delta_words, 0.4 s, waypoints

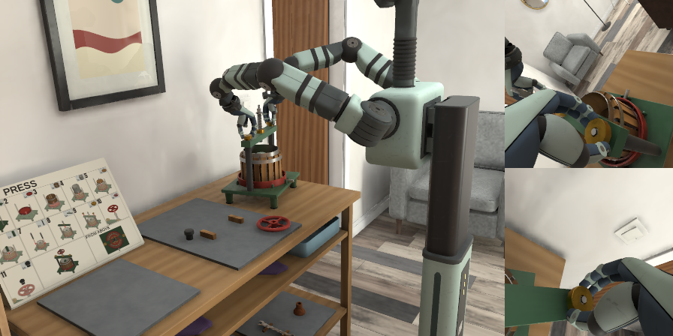R 55 372 1803, 0 100 0, -45 0 89, 28, tips 13 20 104, 20 60 105, 4 60 105, -9 36 47. L -37 372 1586, 0 100 0, -74 0 -67, 27, tips 11 -20 104, 20 -59 105, 5 -60 105, -9 -36 47. Base. Camera 643, -1 30 95, 100 5 0

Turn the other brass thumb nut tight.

R right 1 up 1 near 2 cw 2 open 2t500499500i500501499m500501500r500500500 L right 1 up 1 near 2 cw 3 open 2t500502500i500499500m500499500r500500500 B500500500
